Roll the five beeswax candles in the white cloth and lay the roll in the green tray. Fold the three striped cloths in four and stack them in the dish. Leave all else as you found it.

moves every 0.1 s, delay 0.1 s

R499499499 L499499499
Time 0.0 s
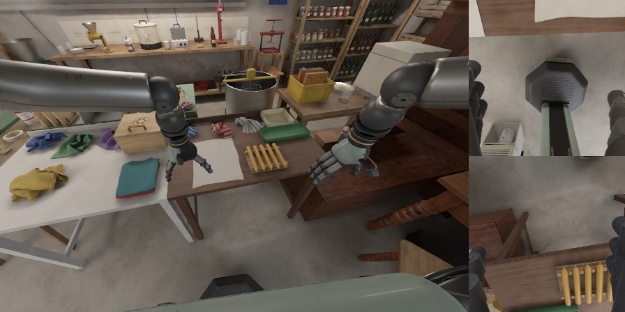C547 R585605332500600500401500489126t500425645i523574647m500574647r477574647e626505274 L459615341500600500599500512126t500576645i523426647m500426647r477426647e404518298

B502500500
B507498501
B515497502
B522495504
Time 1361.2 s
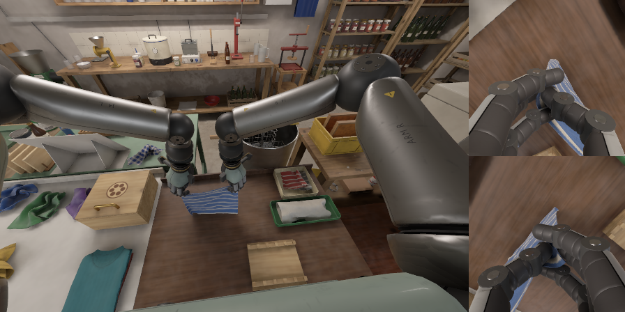C547 R499635341503600505574501433000t500497644i523496642m500512650r477496643e562529325 L450631335478598502552510585000t500503643i523507643m500488650r477506643e411522303

R499494517502497500500 L499495516501503501500
R498495515501497500500 L499495515
R499495513501498500500 L499495513501502501500
R500496509501499500500 L499496509
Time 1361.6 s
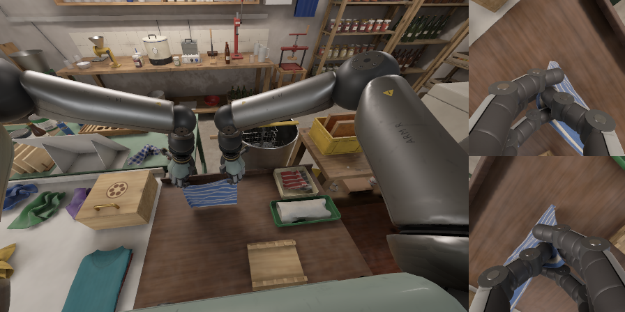C547 R499633348503600507576502436000t500497644i523496642m500512650r477496643e561528325 L449629342477597504555510583000t500503643i523507643m500488650r477506643e414521303

R500497506501499500500 L499497506
hold
R500499500
hold
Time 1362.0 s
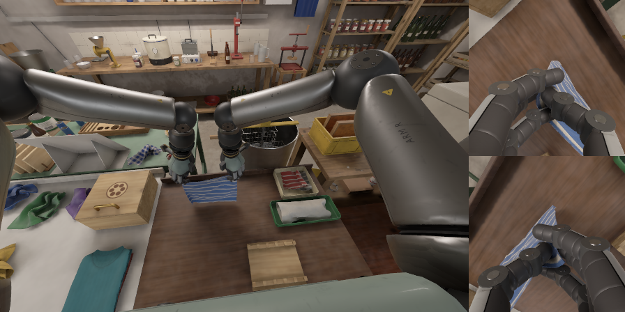C547 R498632350503600507577503436000t500497644i523496642m500512650r477496643e560528325 L449628344477597504555510583000t500503643i523507643m500488650r477506642e414521304

hold
hold
hold
hold
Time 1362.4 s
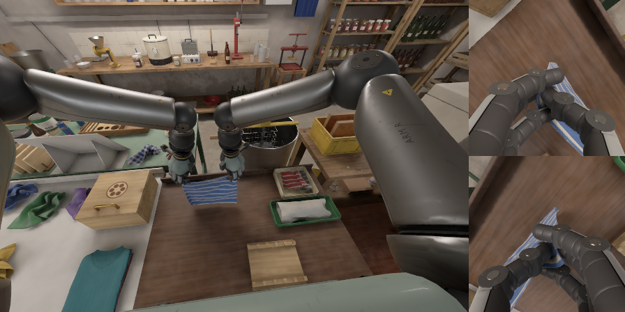C547 R498632350503600507577503436000t500497644i523496642m500512650r477496643e560528325 L449628344477597504555510583000t500503643i523507643m500488650r477506642e414521304

hold
hold
hold
hold
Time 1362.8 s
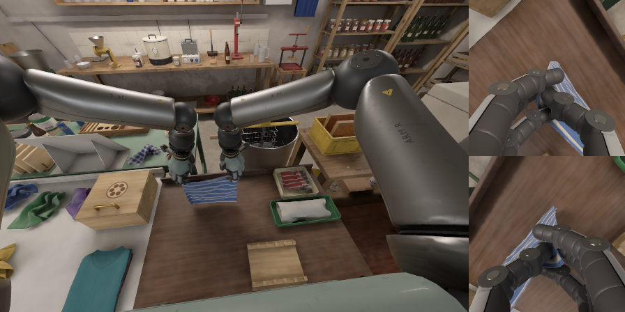C547 R498632350503600507577503436000t500497644i523496642m500512650r477496643e560528325 L449628344477597504555510583000t500503643i523507643m500488650r477506642e414521304

hold
hold
hold
hold
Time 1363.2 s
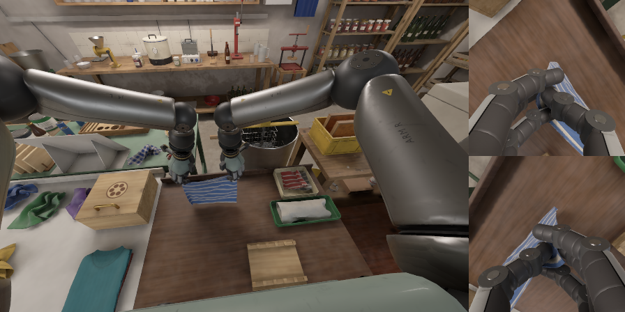C547 R498632350503600507577503436000t500497644i523496642m500512650r477496643e560528325 L449628344477597504555510583000t500503643i523507643m500488650r477506642e414521304

hold
hold
hold
hold
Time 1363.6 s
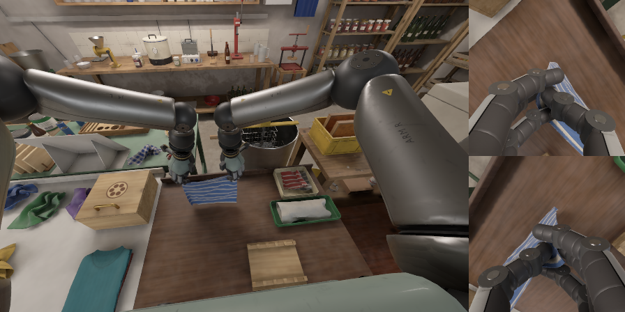C547 R498632350503600507577503436000t500497644i523496642m500512650r477496643e560528325 L449628344477597504555510583000t500503643i523507643m500488650r477506642e414521304

hold
hold
hold
hold
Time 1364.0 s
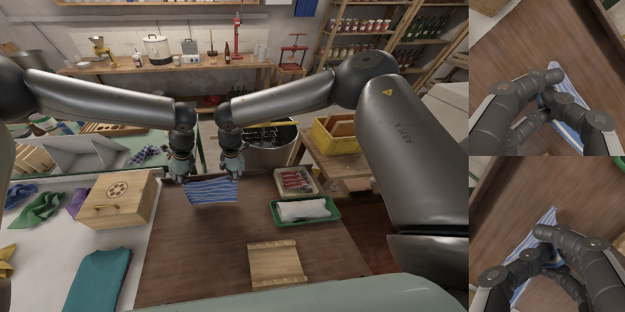C547 R498632350503600507577503436000t500497644i523496642m500512650r477496643e560528325 L449628344477597504555510583000t500503643i523507643m500488650r477506642e414521304

hold
hold
hold
hold
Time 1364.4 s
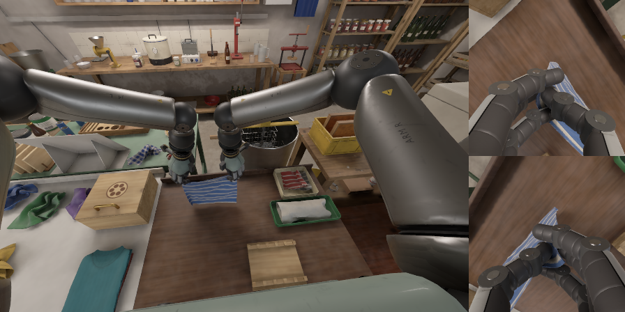C547 R498632350503600507577503436000t500497644i523496642m500512650r477496643e560528325 L449628344477597504555510583000t500503643i523507643m500488650r477506642e414521304

hold
R501502496 L501502497
R501505493 L501505494500501500500
R501508490500499500500 L501508490
R501510487 L500509487e500503501
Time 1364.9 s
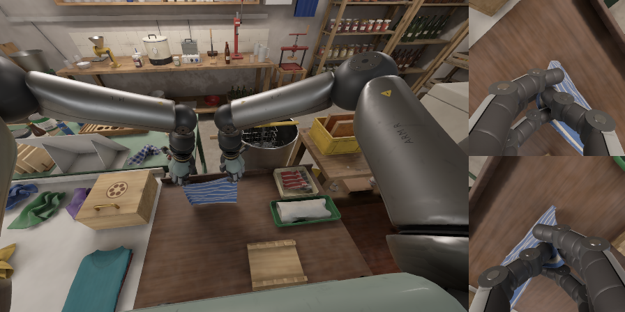C547 R499634347503600507577503437000t500497644i523496642m500512650r477496643e561529325 L449631342477597504556510582000t500503643i523507643m500488650r477506642e414522304

R502510483 L501510483
R502508479 L502508480
R502506478 L503506477
R503505477 L503504476
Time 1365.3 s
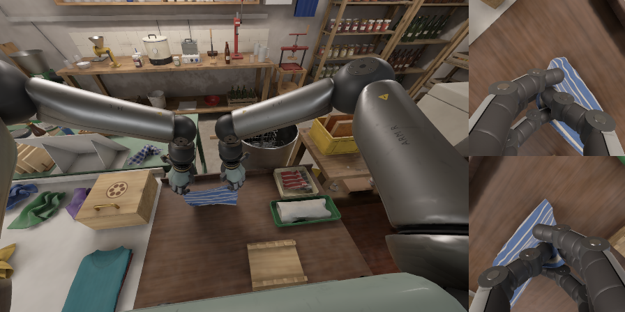C547 R499639339503600508578503437000t500497644i523496642m500512650r477496643e562531326 L450635333477597504556510582000t500503643i523507643m500488650r477506642e412523304

R503504477e500500500 L502503477
R503504477 L502504476
R503504477 L502504476
R503505477500501500500 L503505476499499500500
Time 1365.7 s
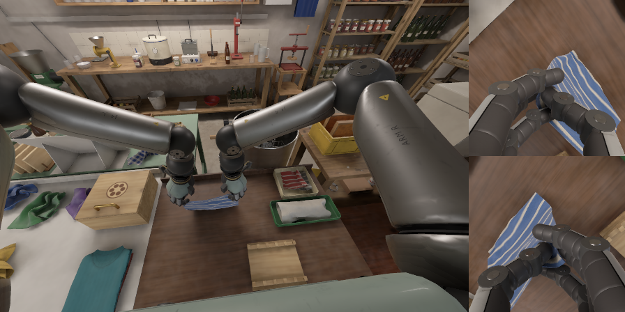C547 R501641330503600508578503437000t500497644i523496642m500512650r477496643e562531326 L451637323477597504556510582000t500503643i523507643m500488650r477506642e411524304

R503506478 L503506477
R503507478500501500500 L502507478500499499500
R503507479500502500500 L502507478501498499500
R502507479500502500500 L502508478501498499500e500506502
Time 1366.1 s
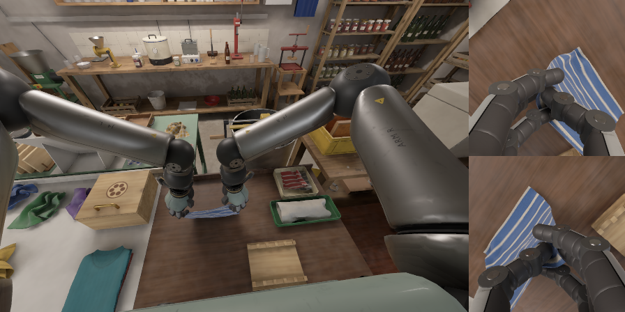C547 R502644321503600508576503435000t500497644i523496642m500512650r477496643e561534326 L452640314478597504554509584000t500503643i523507643m500488650r477506642e410527304

R502509479500503500500 L502510478501498498500e498505501
R503511481500503499500 L502511479500497497500
R503512481500503499500 L502512480500497497500
R502512481 L502512480501498497500
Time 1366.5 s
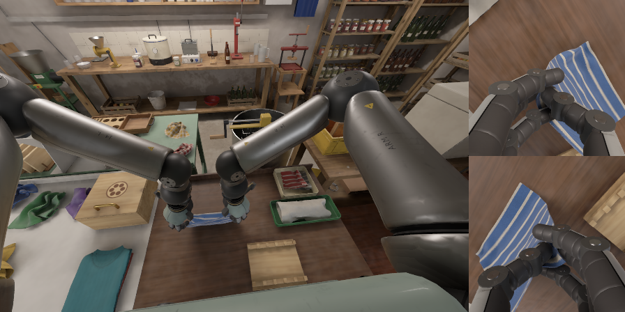C547 R503649312504600508573503432000t500497644i523496642m500512650r477496643e558538327 L453645305481598504551506586000t500503643i523507643m500488650r477506642e409530305

R502511484500502500500 L502511482501498497500
R502510486500503500500 L502510485501498498500
R502507489 L501507488500498498500
R502504492500501499500 L501504491
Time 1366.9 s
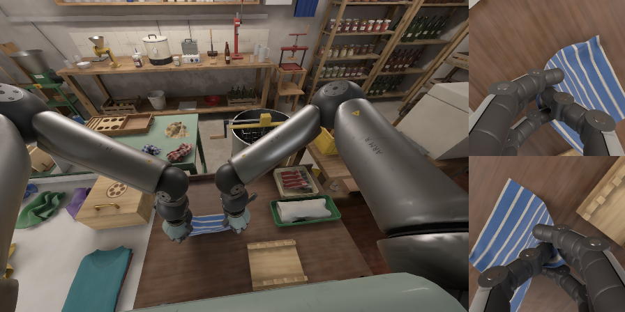C547 R503653307504600508571503430000t500497644i523496642m500512650r477496643e556542328 L453650299485599505549503587000t500503643i523507643m500488650r477506642e408535305

R501502495 L501502495
hold
hold
hold
R501501498 L501501498501500500500
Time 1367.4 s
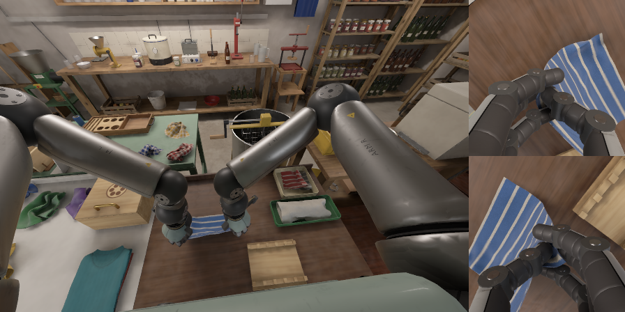C547 R503654306505600508571502429000t500497644i523496642m500512650r477496643e555542328 L454650298485599504549503587000t500503643i523507643m500488650r477506642e408536305

R501503496500501500500e498501500 L501503496501499499500
R501506494e496504500 L501506493
R501507493501501501500e496505500 L501508492501499498500
R502509491501502501500e496508500 L502510490501498498500
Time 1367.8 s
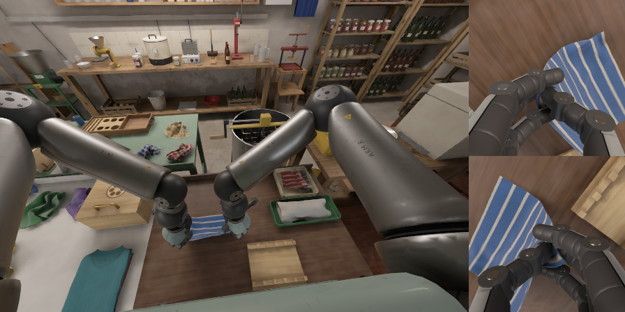C547 R504656304504600508570503428000t500497644i523496642m500512650r477496643e553544328 L454653296487599506548501588000t500503643i523507643m500488650r477506642e407538306

R502511489501503501500 L502511489501498498500
R502511489501503500500 L502511489501498497500e491519498
R501510490501502500500 L502511489502498497500e486525496
R501511489500502500500 L501512489502498497500
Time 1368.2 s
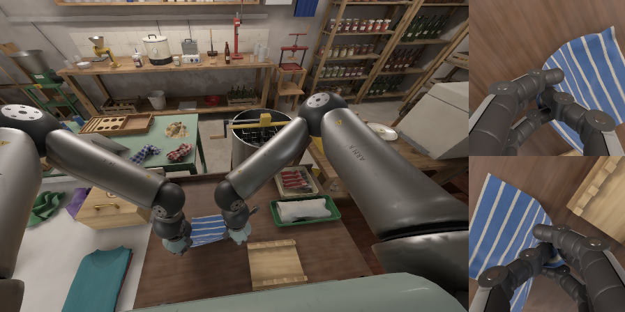C547 R504662300504600509567504426000t500497644i523496642m500512650r477496643e550549328 L455659292490599507545498589000t500503643i523507643m500488650r477506642e404547305

R502512489500503501500 L501512489501498497500
R502511490501503501500 L502511489501498498500
R502511490501502500500 L503511489501499498500e492520496
R502510490501502500500 L503511490502499497500e486526491
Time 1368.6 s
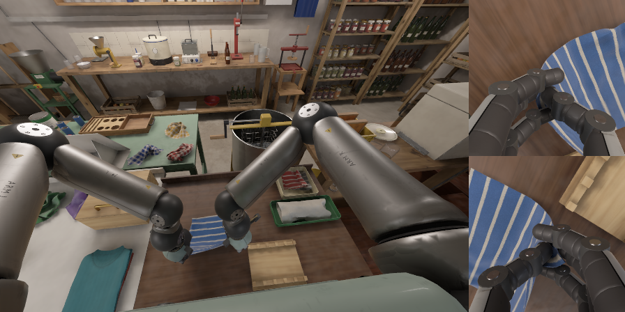C547 R505667295504599509564505423000t500497643i523496642m500512650r477496643e548554328 L455664287494599508542495590000t500503643i523507643m500488650r477506643e402555304

R501510490501503501500 L501512490502498497500e489522491
R501510490502503501500 L501512489501498498500e493518494
R502511490 L501512489501498498500e492520491
R503511490501502500500 L502512489502498498500e487526488
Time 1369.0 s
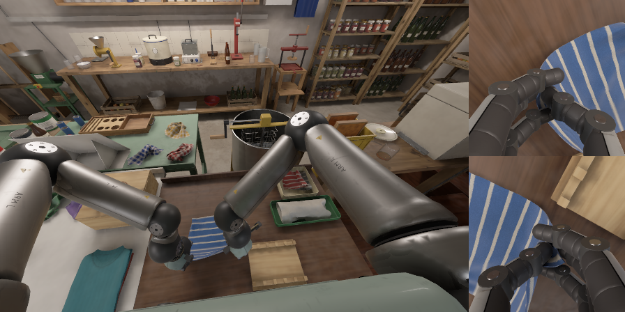C547 R505672292504599511561507421000t500497643i523496642m500512650r477496643e545559327 L456670283497599510539492592000t500503643i523507643m500488650r477506643e398564301

R502511490501503501500 L502511490502498498500
R501510489502503501500 L502511489502498498500
R502509488502502500500 L502510488502498498500e491519488
R502508488502501500500 L502509487502499498500e489522484
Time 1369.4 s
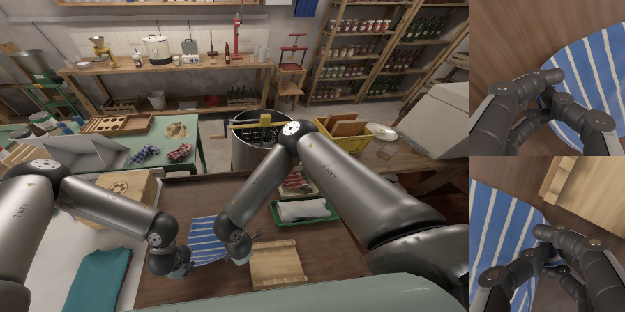C547 R506677287504599513558509419000t500497643i523496642m500512650r477496643e541565325 L456675278500599513536488592000t500503643i523507643m500488650r477506643e394574296

R502507487503501501500 L502508486503500499500e493520489
R502506487503500501500 L502506487503500499500
R502505488502500500500 L502505489503500499500
R502503492502500500500 L502504491
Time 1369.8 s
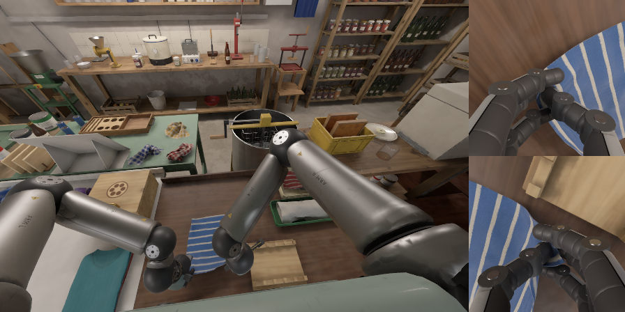C547 R506680282503599517557512419000t500497643i523496642m500512650r477496643e536570323 L457679274502599517536483592000t500503643i523507643m500488650r477506643e393581292

R502502494 L502502493501500500500
hold
hold
hold
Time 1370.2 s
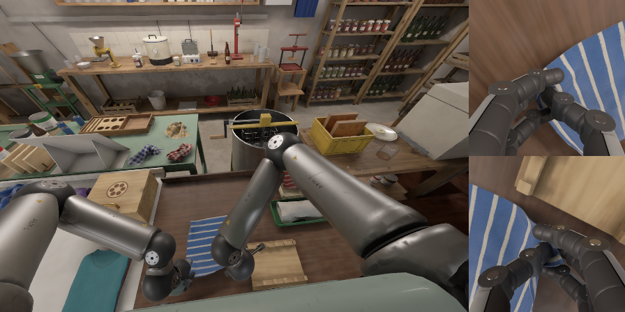C547 R507680281503598518557513419000t500497643i523496642m500512650r477496643e535571323 L457679272502598518536483592000t500503643i523507643m500488650r477506643e393582292

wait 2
R500498500499500500500 L501498500499500500500
R500496501498500500500 L501496502497499500500
R501495503496501499500 L500493504495499500500
R501493505494501499500 L500491506494499500500
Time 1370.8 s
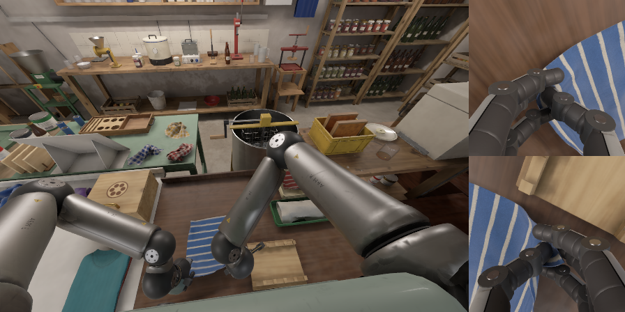C547 R506679281503599515557511419000t500497643i523496642m500512650r477496643e537569324 L457678273502599515535485592000t500503643i523507643m500488650r477506643e392580293

R500492507493501499500 L500490508493499499500
R500491508493501500500 L500490509493499499500
R500491508494501500500 L499490509493499500500
R500492509494500500500 L500490510494499500500
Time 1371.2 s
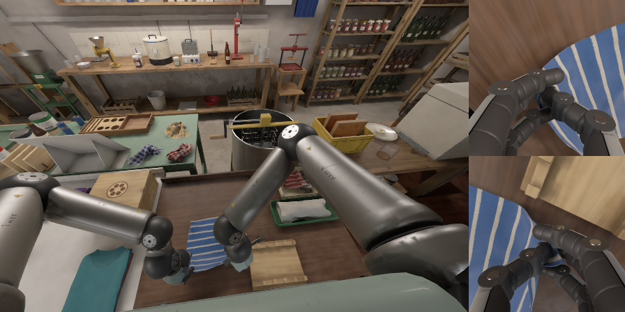C547 R506676285504600505556502417000t500497643i523496642m500512650r477496643e546564326 L456674276503600505534495594000t500503643i523507643m500488650r477506643e389573292

R499492510494500500500 L499491511495499500500
R499492510495501500500 L499492512495500499500
R500493511496500500500 L499494512496500499500
R500495511496500500500 L499494513497500500500
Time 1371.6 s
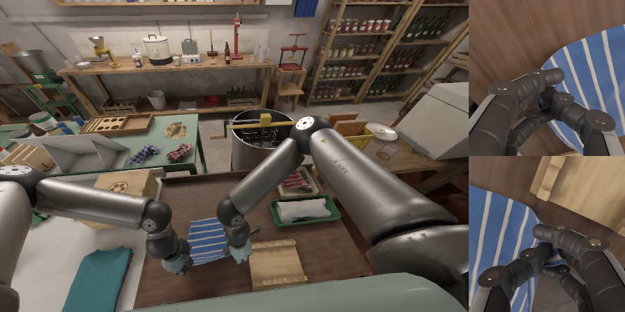C547 R505672289505600497555495417000t500497643i523496642m500512650r477496643e552560328 L456671282504600497533502594000t500503643i523507643m500488650r477506643e386568292

R499496511497500500500 L499495512497500500500
R499496512497500501500 L500496513496500500500
R500497512496500501500 L500497513496500499500
R500497512496501501500 L499498514496500499500
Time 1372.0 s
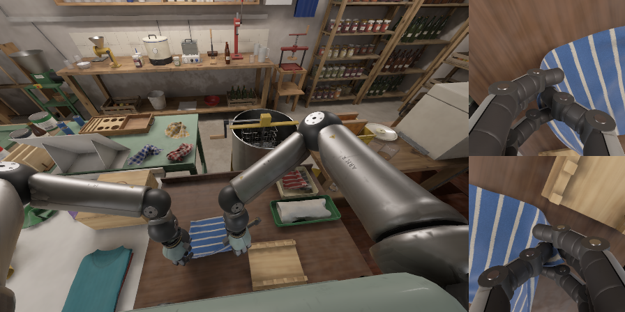C547 R505671295504600492556491418000t500497643i523496642m500512650r477496643e557558328 L455669287505599491533507594000t500503643i523507643m500488650r477506643e386565292

R500498511496501501500 L498499514496500500500
R499500511496500501500 L499500513496500500500
R499501512495500501500 L500501513496500499500
R500502511495500500500 L499502513496500499500e504497504
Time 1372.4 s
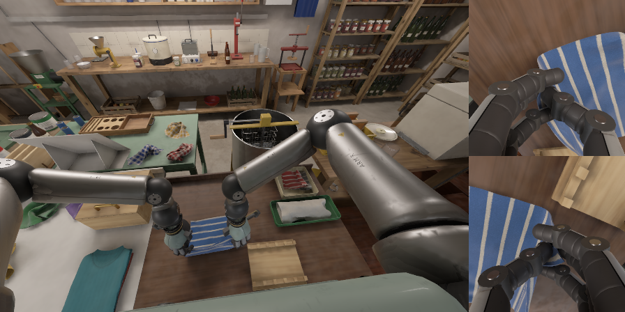C547 R504671300503599485555486418000t500497643i523496642m500512650r477496643e561558328 L454669294506599485533513594000t500503643i523507643m500488650r477506643e387564293

R500503511495500500500 L499504513495500499500e505497505
R500504511495500501500 L499505512494500499500
R500505511494500501500 L499506512494499499500
R500507510493501500500 L499507511494499499500
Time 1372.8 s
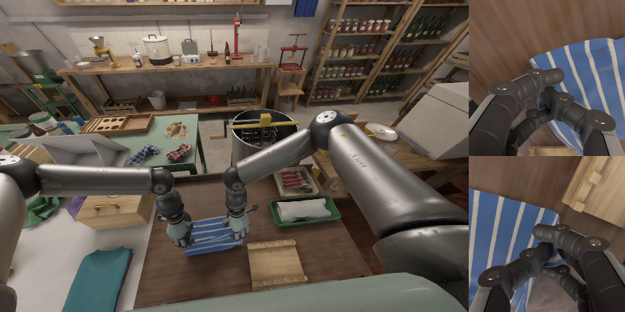C547 R504672305503597477556479419000t500497643i523496642m500512650r477496643e562559328 L454671299508597477533520592000t500503643i523507643m500488650r477506643e389564295

R500508509493501500500 L500509510494500499500
R500508508494500501500 L500510509494501500500
R500508507494500501500 L499509507494500500500
R500507505495500501500 L500508506495500499500
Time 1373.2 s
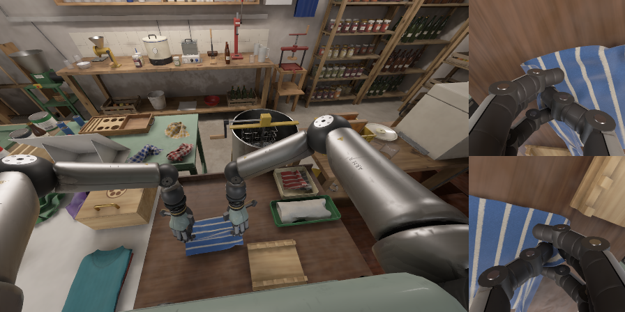C547 R503676309502594466555471422000t500497643i523496642m500512650r477496643e561563328 L453675304509594467533528590000t500503643i523507643m500488650r477506643e394567297

R500505504496500501500 L500506504496500499500
R501503502497500500500 L500503503497500500500
R501501500 L500501501
hold
